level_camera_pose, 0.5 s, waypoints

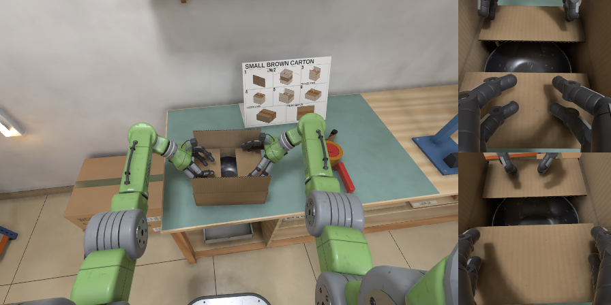R 74 674 477, -71 70 -4, -6 0 100, 126, tips 19 -72 147, 18 74 147, -18 76 146, -18 -77 145. L -78 674 457, 71 70 4, 6 0 -100, 40, tips 18 28 147, 18 -29 147, -18 -27 146, -18 27 146. Base. Head -4 52. Camera 1519, 0 79 62, 100 0 0
R519668369429570496494500600126t500500500i500500500m500500500r500500500 L480668364571570504506500400040t500500500i500500500m500500500r500500500 B500500500 E500500

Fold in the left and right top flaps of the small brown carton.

R518670369430571496495500600126t500498500i500499500m500496501r500506503 L481670364570571504506500400036t501497500i500505500m500502501r500498501
